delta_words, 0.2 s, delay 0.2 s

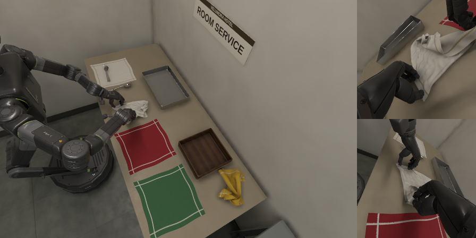R -252 1003 653, 0 100 0, -3 0 100, 0, tips 17 49 120, 23 59 126, 4 54 124, -13 51 122, -28 54 109. L -355 1054 817, 0 100 1, -89 0 -45, 34, tips 15 -22 124, 21 -71 126, 4 -72 125, -12 -72 122, -28 -74 109. Base. Camera 1875, 7 82 56, 100 -8 0

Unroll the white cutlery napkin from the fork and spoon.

R right 0t501518490i497482493m501495497r500500500 L left 1 down 6 near 4 tipaway 0 close 1t500500500i500501499m500500500r500500500l500500500 B500500500
